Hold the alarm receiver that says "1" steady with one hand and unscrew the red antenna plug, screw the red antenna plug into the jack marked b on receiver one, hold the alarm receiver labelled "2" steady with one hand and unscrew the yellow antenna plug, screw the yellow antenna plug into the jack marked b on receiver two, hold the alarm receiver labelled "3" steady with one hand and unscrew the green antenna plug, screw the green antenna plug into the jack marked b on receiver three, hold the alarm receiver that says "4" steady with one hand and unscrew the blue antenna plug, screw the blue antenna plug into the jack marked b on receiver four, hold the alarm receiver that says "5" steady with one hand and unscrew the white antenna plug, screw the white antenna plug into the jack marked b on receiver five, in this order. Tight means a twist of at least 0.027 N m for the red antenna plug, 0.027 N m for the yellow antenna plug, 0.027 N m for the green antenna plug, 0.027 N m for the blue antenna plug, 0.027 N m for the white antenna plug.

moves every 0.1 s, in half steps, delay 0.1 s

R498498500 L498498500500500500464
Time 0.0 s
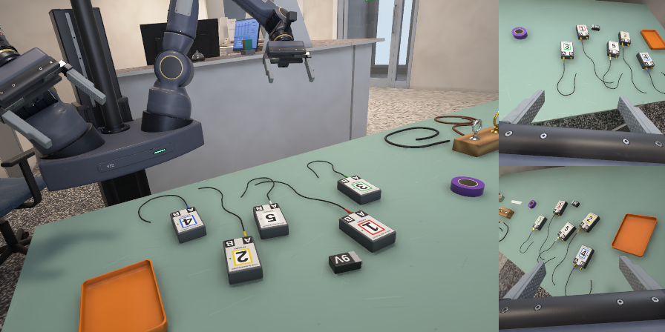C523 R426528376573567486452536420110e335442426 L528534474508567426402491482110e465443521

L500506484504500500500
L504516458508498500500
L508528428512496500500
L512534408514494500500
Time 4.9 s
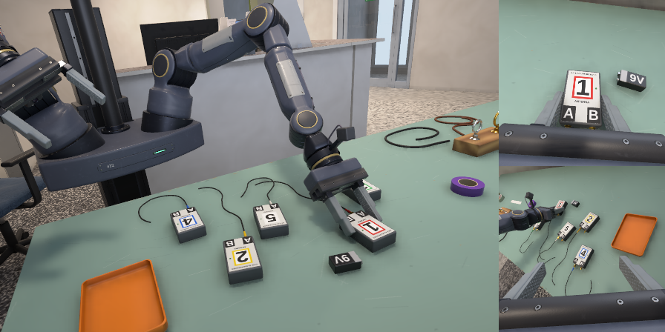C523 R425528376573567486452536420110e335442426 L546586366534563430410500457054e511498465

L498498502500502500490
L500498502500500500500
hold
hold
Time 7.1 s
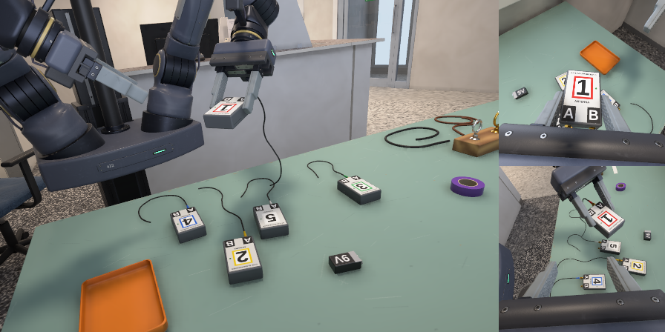C523 R455518379560565547556508417074e363452396 L484528385466572439413500549054e480449488

R532488506490464496500 L432464524486532512500
R524490504492472496500 L448472520486524512500
R514494502496484498500 L468484512492514508500
hold
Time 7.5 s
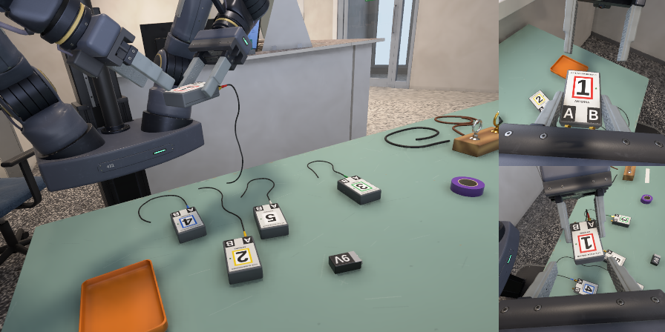C523 R462516380549567556575500433074e371456392 L471522390449563442424500565054e481449492

hold
L500498502
L500498502498500500500
hold
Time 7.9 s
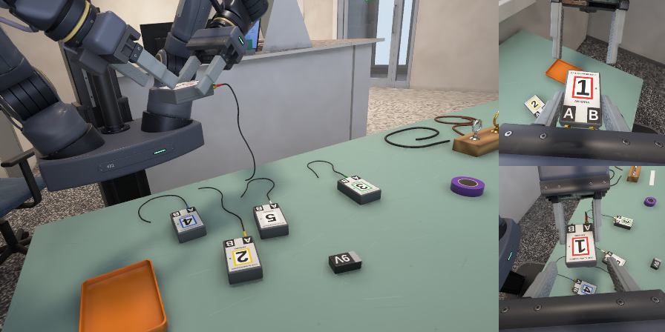C523 R462516380549567556575501434074e371456392 L471521390448563442425499566054e481449492

R498498502
R496496502
hold
R498498502
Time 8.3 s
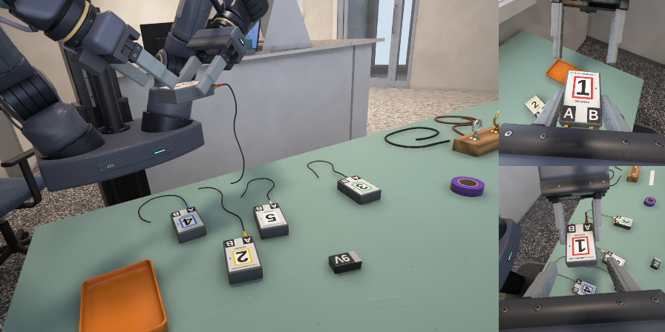C523 R461515380549567556575501434074e371456392 L471521390448562442425500566054e481449492

hold
hold
hold
R508512514
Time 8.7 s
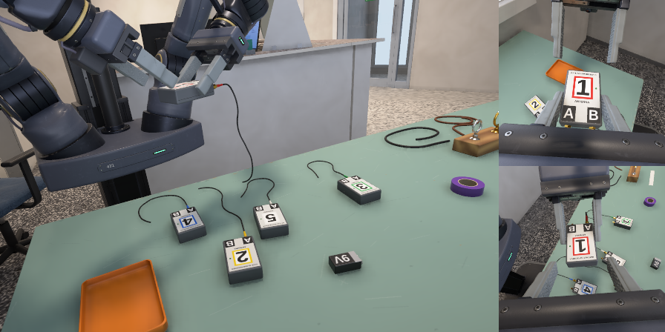C523 R461515380549567556575501434074e371456392 L471521390448562442425500566054e481449492

R518524526
R520526528500500498500
R516522524
R512516518
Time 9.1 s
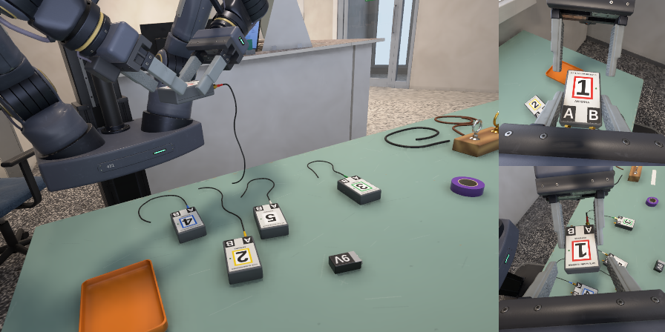C523 R465520384550566556575500434074e373457392 L471521390448562442425500566054e481449492

R508512514
hold
hold
R498498502500500500460
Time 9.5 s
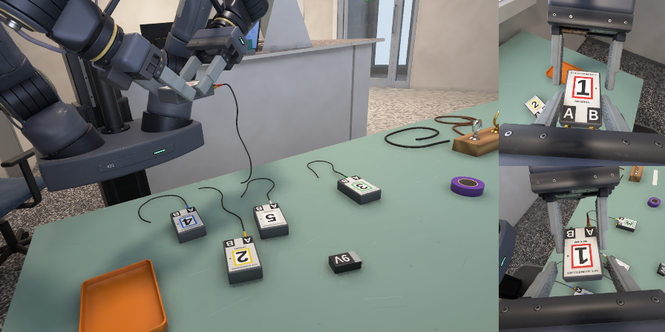C523 R467522386550566556575500434074e374457392 L471521390448562442425500566054e481449492

R498498502500500500460
R500498502500500500460
hold
R498498500500500500460
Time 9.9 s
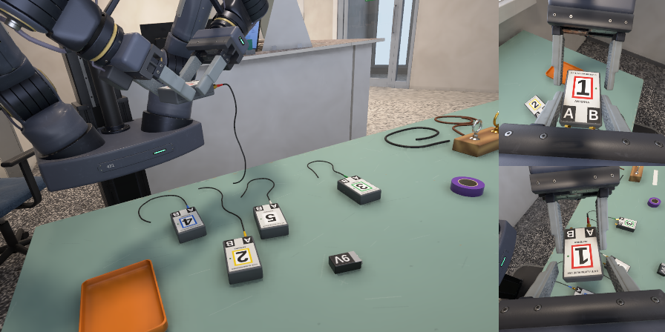C523 R467522386550566556575500434057e374457392 L471521390448562442425500566054e481449492

R498498502500500500490
R498500502500500500490
R498500502500500500490
hold
